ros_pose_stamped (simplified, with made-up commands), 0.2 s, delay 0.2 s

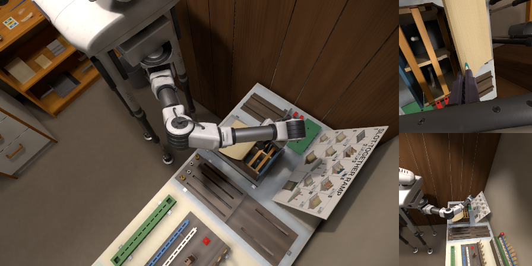R 691 123 160, -44 -4 -90, -89 -12 44, 2. Base. Camera 871 -258 1106, -35 20 -91, 67 74 -9
pose: {position: {x: 0.6907, y: 0.1233, z: 0.1603}, orientation: {x: 0.730, y: -0.644, z: -0.157, w: 0.165}}
gripper: {position: 0.0019}
base: {forward: 0.0000, left: 0.0000, turn_left: 0.000}

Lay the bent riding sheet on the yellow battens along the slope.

pose: {position: {x: 0.6854, y: 0.1361, z: 0.1279}, orientation: {x: 0.730, y: -0.644, z: -0.158, w: 0.165}}
gripper: {position: 0.0003}
